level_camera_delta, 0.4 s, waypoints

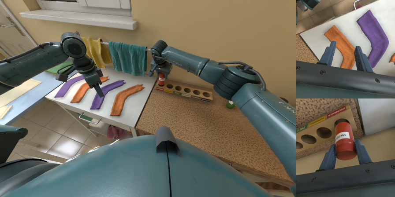R 91 383 516, 20 91 36, -87 -1 49, 41. L -233 337 330, 0 100 0, -60 0 80, 43. Base. Camera 1271, 0 76 65, 100 0 0

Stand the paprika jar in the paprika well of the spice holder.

R501508498500500500496 L500500500 B500500500
